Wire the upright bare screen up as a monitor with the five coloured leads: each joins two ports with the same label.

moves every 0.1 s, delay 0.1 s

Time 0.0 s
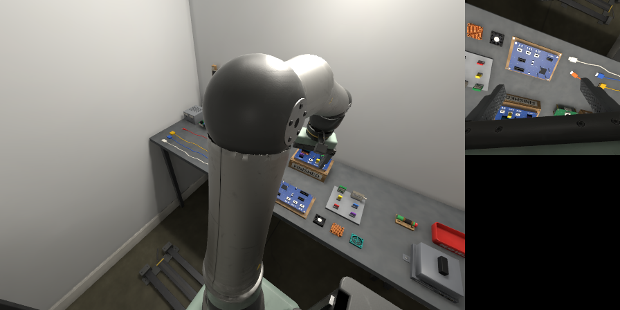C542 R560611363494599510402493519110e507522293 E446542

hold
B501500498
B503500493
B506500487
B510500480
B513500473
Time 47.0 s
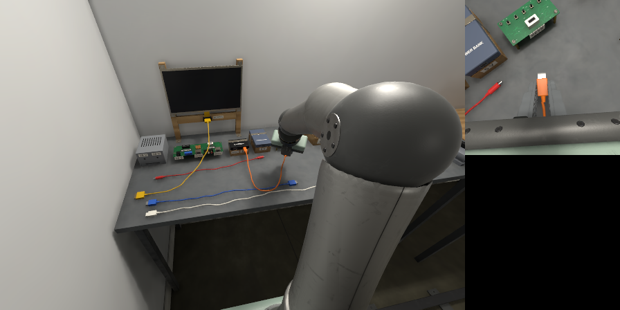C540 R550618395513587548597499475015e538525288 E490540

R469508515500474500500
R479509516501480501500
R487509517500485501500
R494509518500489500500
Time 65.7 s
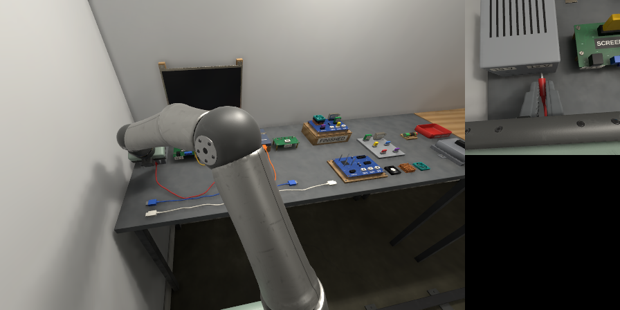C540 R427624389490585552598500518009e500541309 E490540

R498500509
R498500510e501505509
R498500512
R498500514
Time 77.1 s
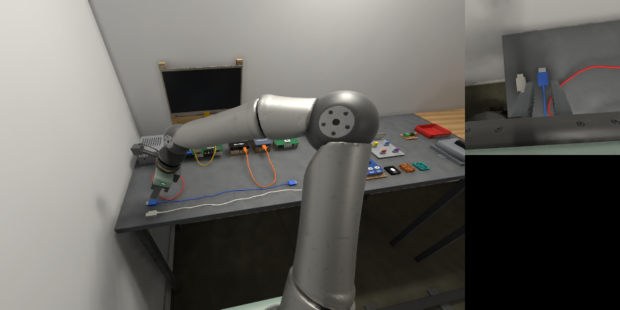C540 R437624347451587493486500599032e541538316 E490540

R493518499
R495516500
R496514499
R498508499
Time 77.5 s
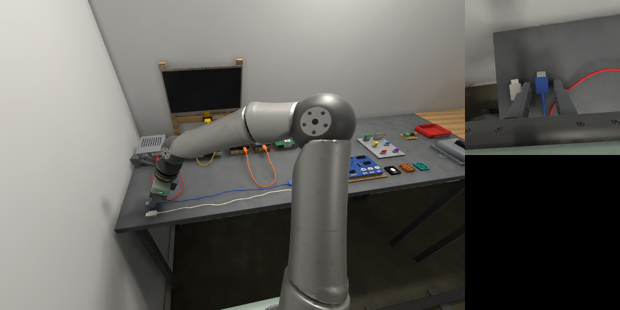C540 R435631346451587493487500599032e538540319 E490540

hold
hold
hold
R500500500500500500468
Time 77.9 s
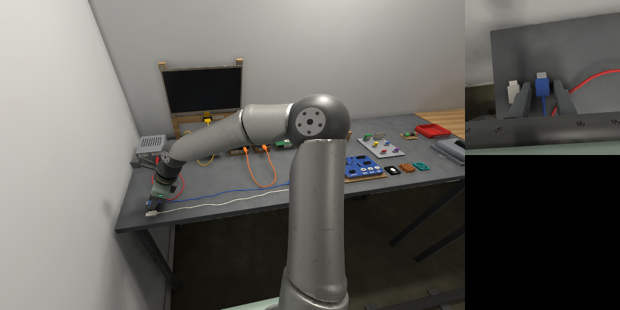C540 R434633346451587493487500599032e537540319 E490540

hold
hold
hold
R500492500
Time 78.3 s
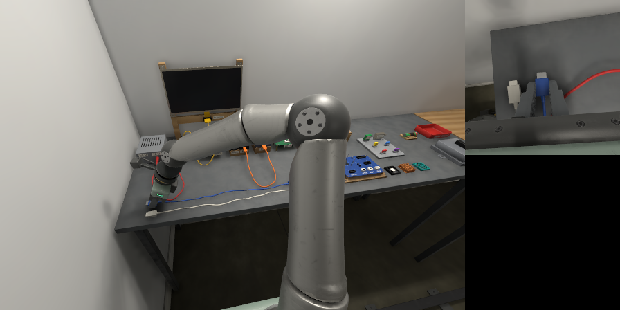C540 R434633346451587493487500599019e537540320 E490540

R500478500
R505470506500506500500
R514470517500517500500
R523476526500527500500
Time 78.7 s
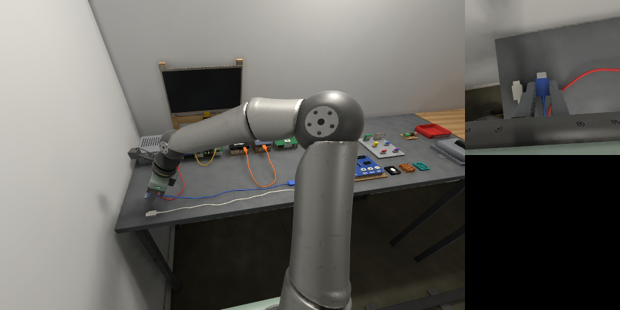C540 R437622350451587499499500600019e539535311 E490540

R528486532500533500500
R531495536501536500500
R533498538501537500500
R533499538500537500500
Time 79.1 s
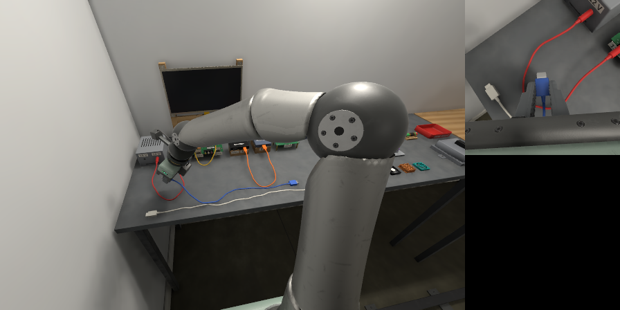C540 R450618365457587524550500587019e536527296 E490540

R533501538500537500500
R531503536501536499500
R529505534501535499500
R524507532500531500500
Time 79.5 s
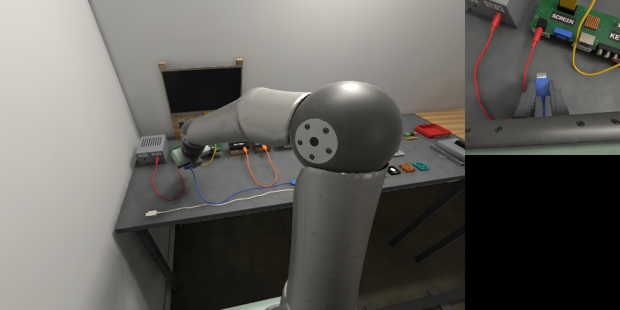C540 R464619381476587543588500548019e528527293 E490540

R515510529500525500500
R506511525501518499500
R500511521501512499500e489510520
R498508515500508500500
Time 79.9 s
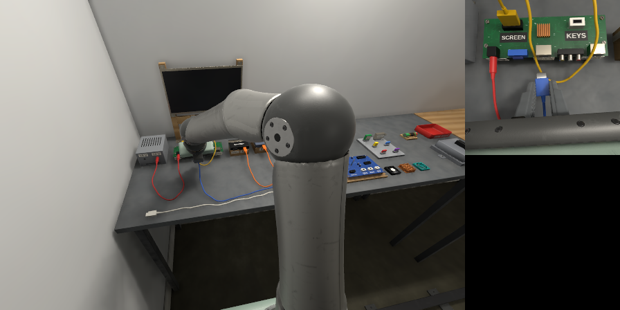C540 R468623392490587549598499521019e523530300 E490540

R499504507
hold
hold
hold
R500500503
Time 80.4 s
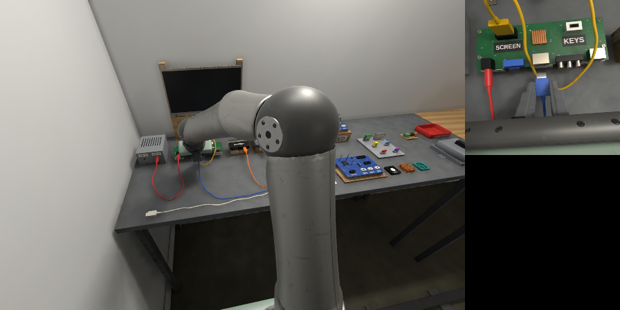C540 R468624394491587549598500517019e522531302 E490540

R500500507500499500500
R499500509
R498499508
R498500509
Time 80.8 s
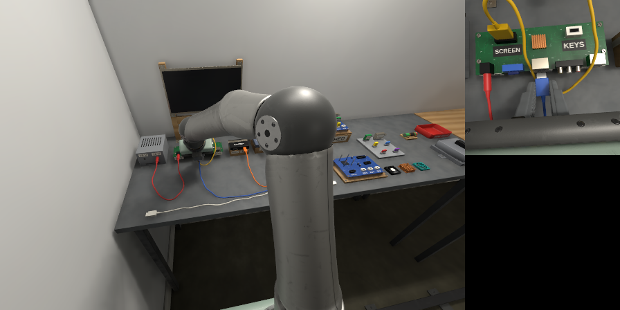C540 R467624397491587549598500518019e522532304 E490540

R498501512
R497501515
R497501518501500501500
R497501518
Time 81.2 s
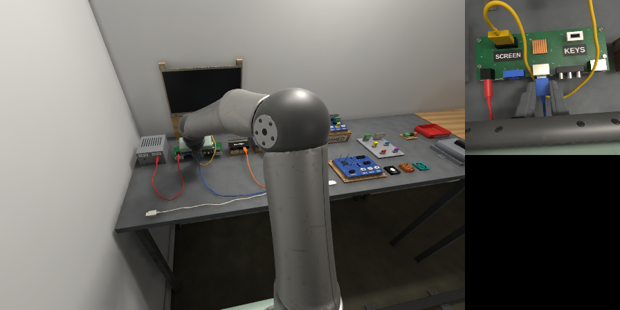C540 R467624399492588546598499518019e521534308 E490540

R498501513
R499501507
R500501501
R500501500
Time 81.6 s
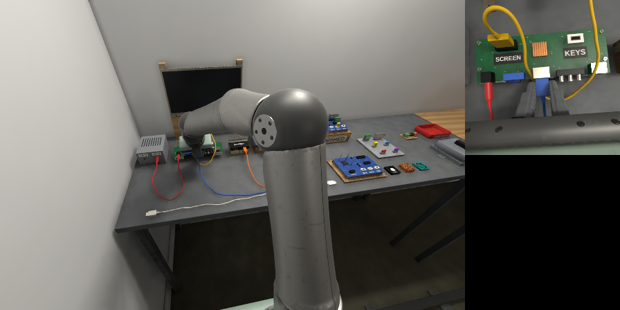C540 R467624399491588547598500518019e522533307 E490540

hold
hold
R500500500500500500511
hold
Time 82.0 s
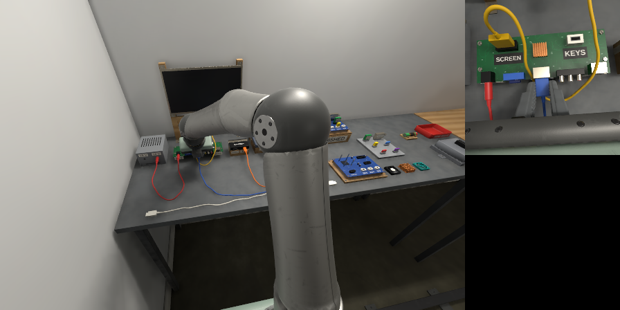C540 R467624399491587548598500518021e522533306 E490540

hold
hold
R501494496
R502484490
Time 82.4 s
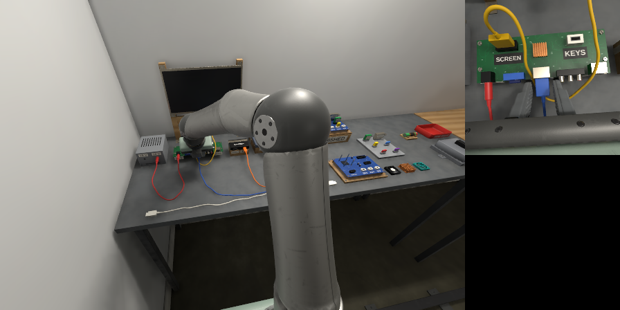C540 R467623398491587548598500518030e522532305 E490540

R511478485500504500500
R526480483500511500500
R541488483500519500500
R552497484500525500500
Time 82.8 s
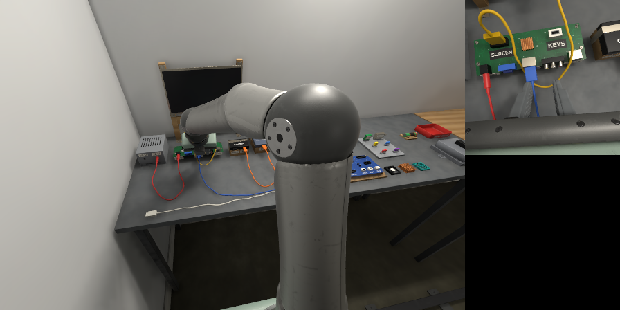C540 R478615391498587550600501502030e525527294 E490540

R558503485499529499500
R561504485499530499500
R561504485500530500500
R561504484500530500500
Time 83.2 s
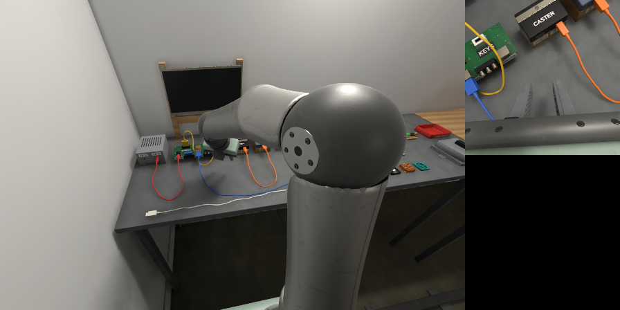C540 R504616385520587545591501459030e527524286 E490540

R559505484499530499500
R559504483499529499500
R559504483500529500500
R559503483500530500500
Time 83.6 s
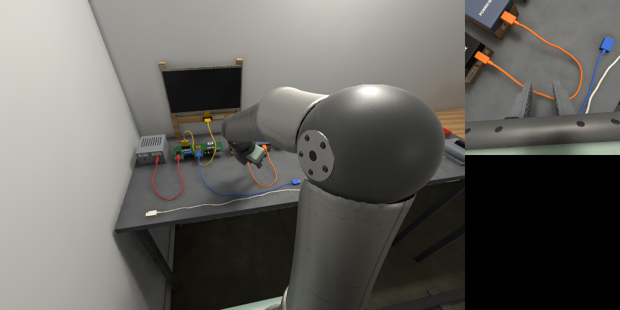C540 R530618377537587531564500423030e530524283 E490540

R557504483500529499500
R554504484500527499500
R545503486499523500500
R532502490499516500500
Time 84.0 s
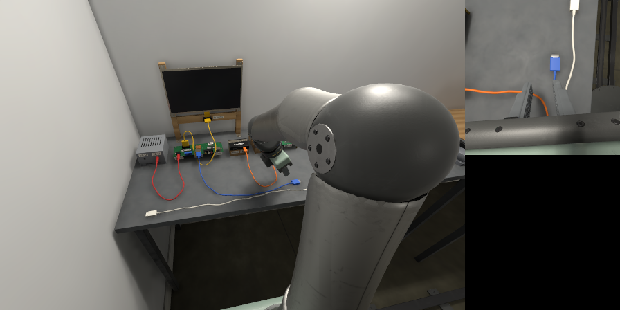C540 R553620370547587514528500404030e533524284 E490540

R518501494500510500500
R507501498
hold
R500500500
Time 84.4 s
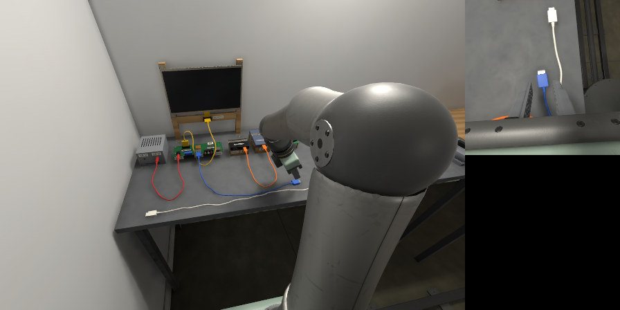C540 R558620369548587509519500402030e533524285 E490540

hold
R501505500500498499503
R504516501500496499500
R505522502500495500500
R505520501500496500500
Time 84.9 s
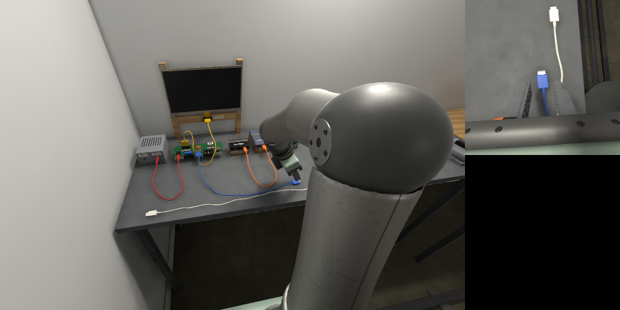C540 R559625369548587511523500403033e533525287 E490540

R504516501
R504515501500499500500
R504511501
R502505500
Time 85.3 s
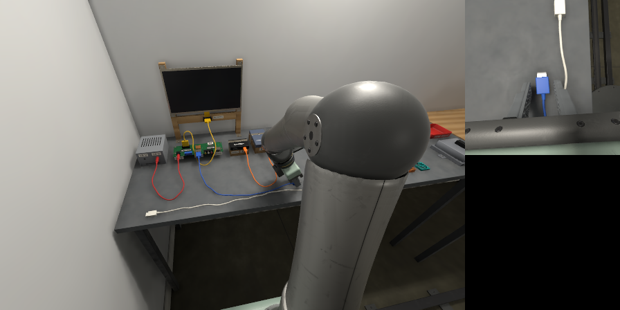C540 R561632369548587513526500404033e533526291 E490540

hold
hold
hold
R500500500500500500467
hold
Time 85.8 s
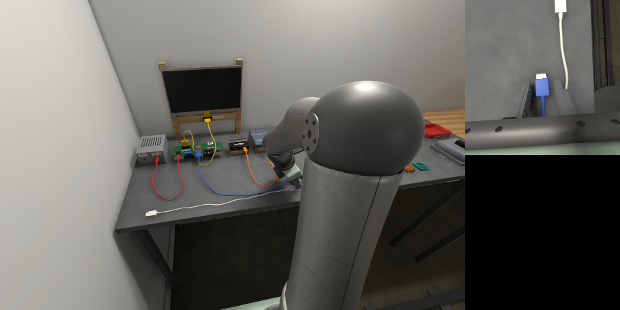C540 R561633369548587513526500404033e533526291 E490540

hold
hold
R500492500
R500478500
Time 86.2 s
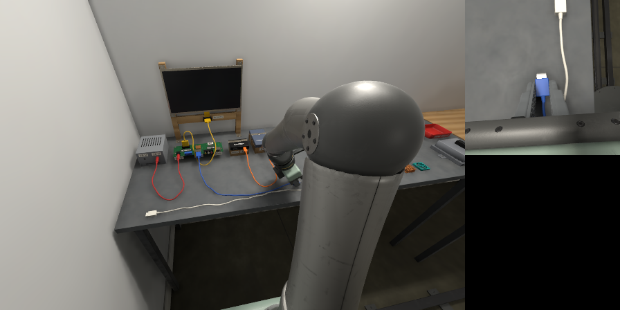C540 R562632369548587513526499404019e533525290 E490540

R492469504500494500500
R478469510500484500500
R466477516500475500500
R456487520500468500500
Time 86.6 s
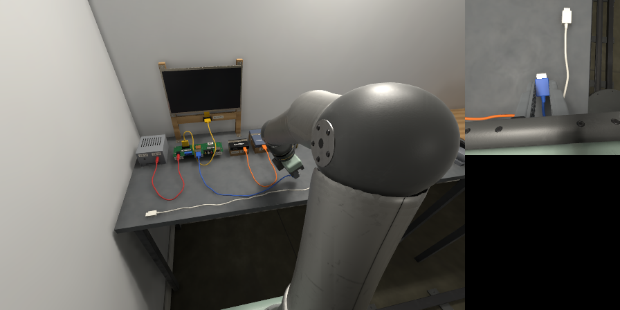C540 R555620372545587520542500409019e533523282 E490540

R451494522500464500500
R448497523500463500500
R448499523500463500500
R448502523500463501500
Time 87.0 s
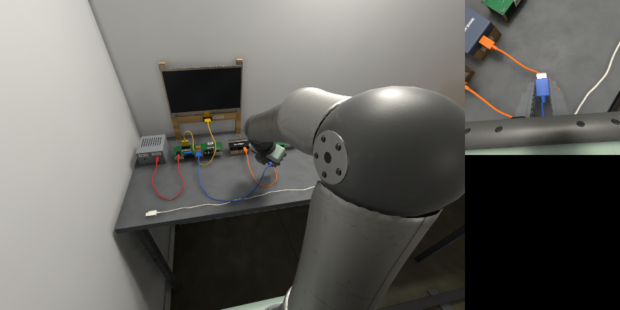C540 R533617382529587540583499444019e532523281 E490540

R451503522500464501500
R455506521500466500500
R462508521500471501500e505505521
R474509521500477501500
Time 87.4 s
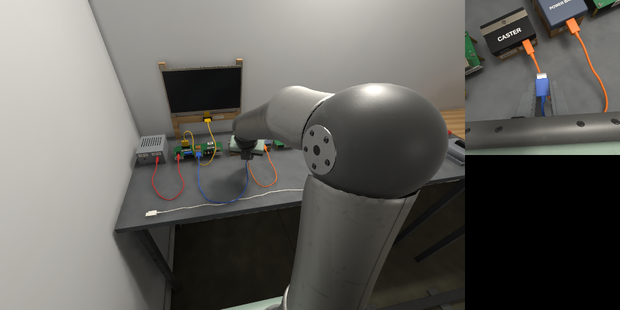C540 R512619392504587549600499493019e532525288 E490540

R486510520500483500500
R492510519500488500500
R496508515500493501500
R499504507
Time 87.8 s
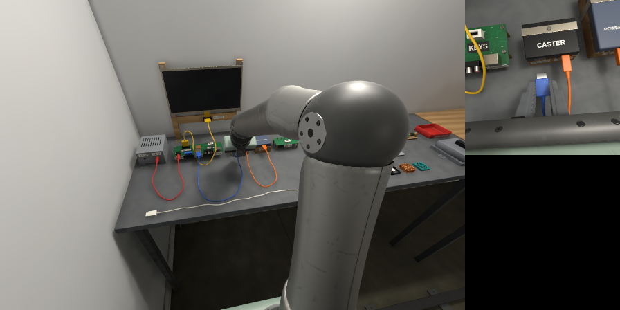C540 R506624400492587548599500516019e534528297 E490540

hold
hold
hold
R501500503501500499500
R501500507501499499500
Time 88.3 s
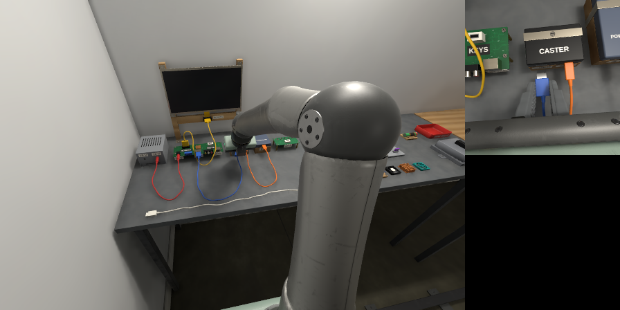C540 R506624401491587548598500517019e534528298 E490540

R499500508
R499500508
R498500510
R498500511
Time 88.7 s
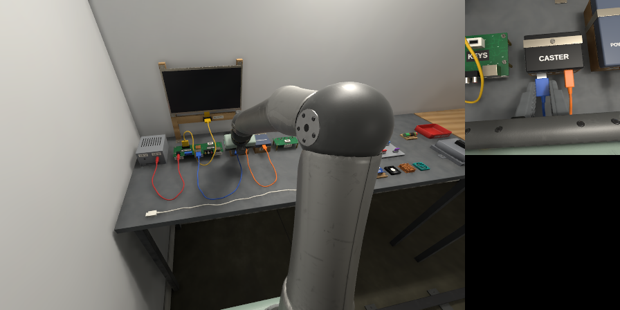C540 R506624405492587549598499518019e535529301 E490540

R498500514
R497500517
R498500514
R498500513
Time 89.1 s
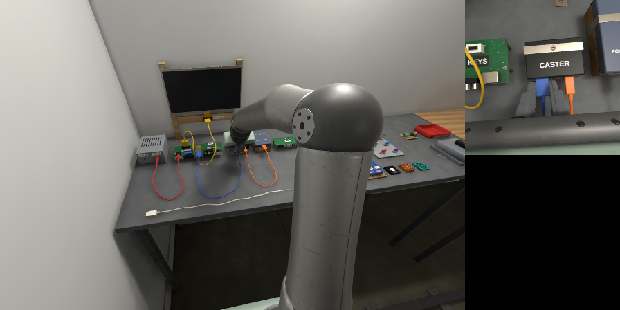C540 R505624407492588546598499518019e534531304 E490540

R499500507504500501500
R500500501
R501500499
hold
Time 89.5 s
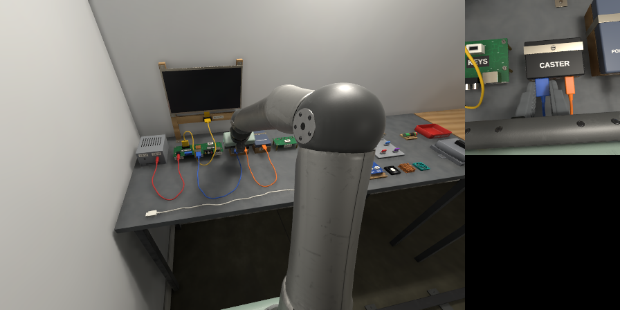C540 R506624406492587549598499518019e534530301 E490540

hold
R501500499500500500511
hold
hold
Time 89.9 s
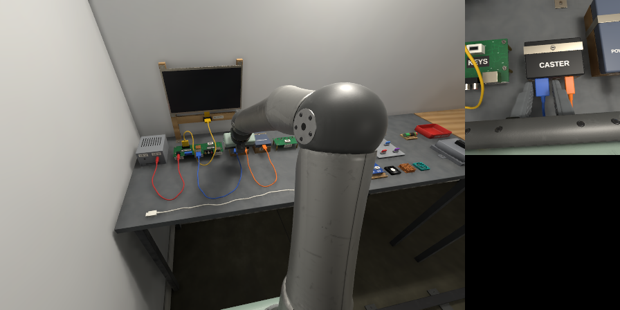C540 R506624406491587549598500518030e534530301 E490540

hold
R500498499
R501489494
R500480486499501500500
R493479476494507500500
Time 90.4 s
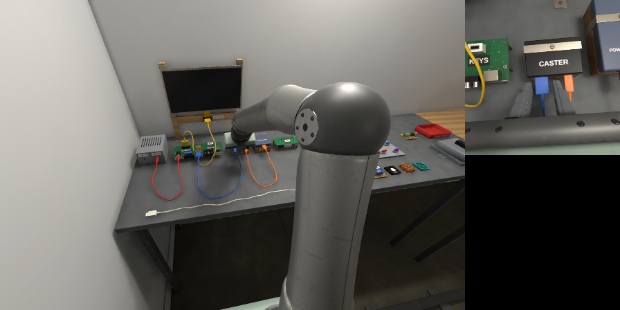C540 R506621404492587549598500518030e534528297 E490540

R484485469488515500500
R475494464483521501500
R469502461479524502500
R465506461478525505500
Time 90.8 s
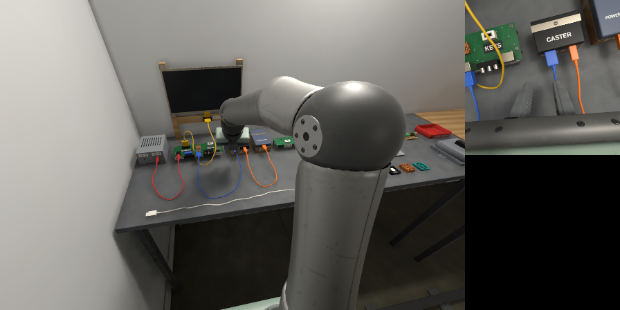C540 R498616390500595532600502493030e529527294 E490540

R464506461479526507500
R463505460479526509500
R461505461480526511500
R461504461481526512500
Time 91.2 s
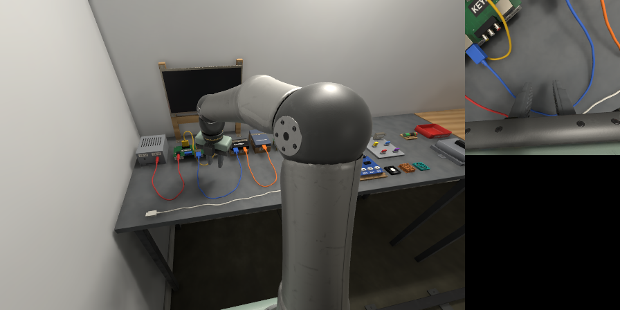C540 R484618375497600505591504460030e526528297 E490540

R461504462481526513500
R460503463482526515500
R459503464484526516500
R459502465486526517500
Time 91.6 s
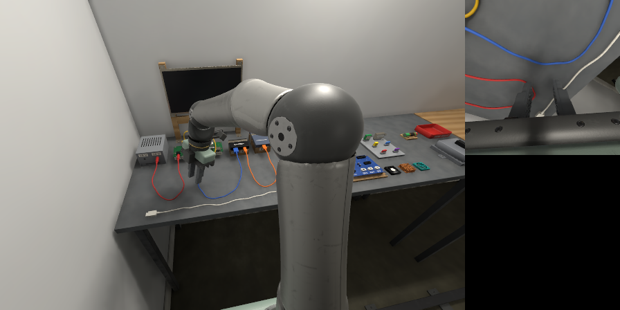C540 R465619356472594482564504423030e525528296 E490540

R459501466488526519500
R461501468490525519500
R464501472492523518500
R473500480494518514500
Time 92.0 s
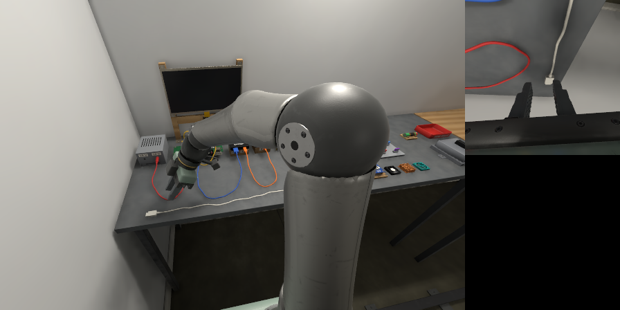C540 R448620342442579483530502405030e527525288 E490540

R483500487496512510500
R492501494499506505500
R498501498
hold
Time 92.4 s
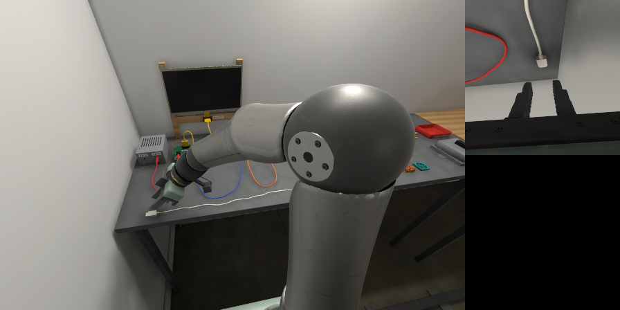C540 R441620337430571490515500401030e527524285 E490540

hold
R496511499500498501500e501503513
R492521498501496501500e499507523
R492522499501497500500e498507522
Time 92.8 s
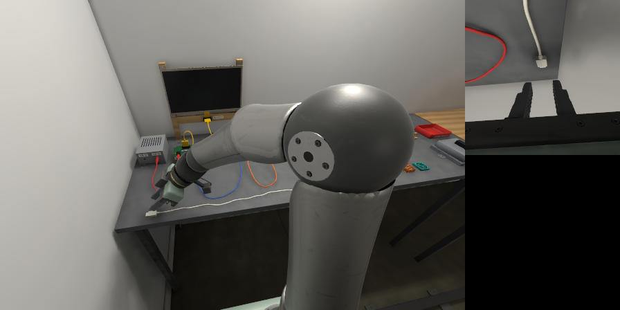C540 R440623336430570488517501401030e527526291 E490540

R493517498501498500500
R495516499
R496514499
R498508500
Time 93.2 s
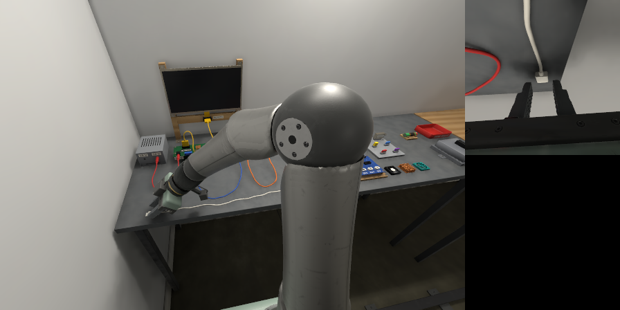C540 R437631336430570487520502402030e526528297 E490540

hold
R500500500
hold
R500500500500500500470
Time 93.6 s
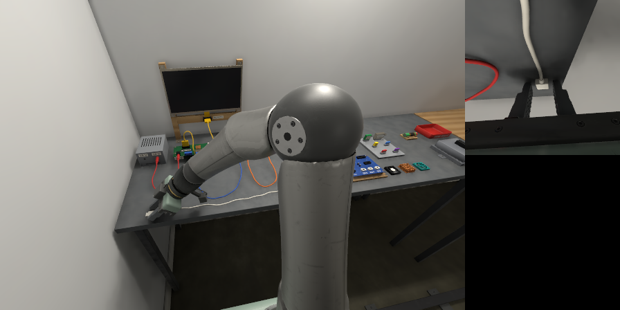C540 R437632336430570487520502402030e526529298 E490540

hold
hold
hold
R500498500
R500486500
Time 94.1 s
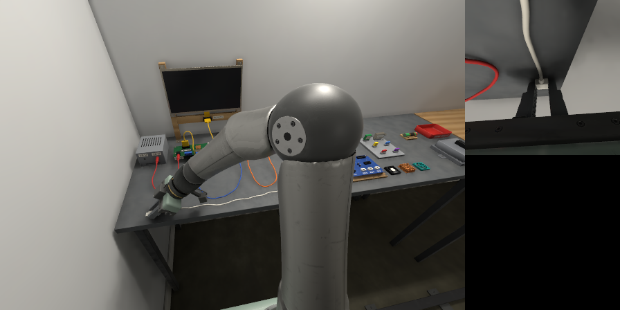C540 R437632336430570487520502402016e526529298 E490540

R501473502501498499500
R505466510502493494500
R511466521505487488500
R518472532508481482500
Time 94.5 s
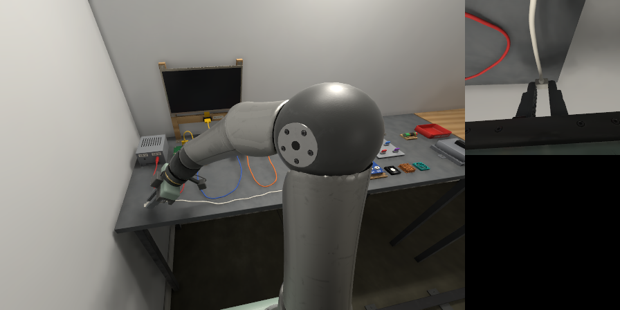C540 R439618340438577483530504405016e525526291 E490540

R523479540511477478500
R527485546513476477500
R528489547516476478500
R528494549518475480500
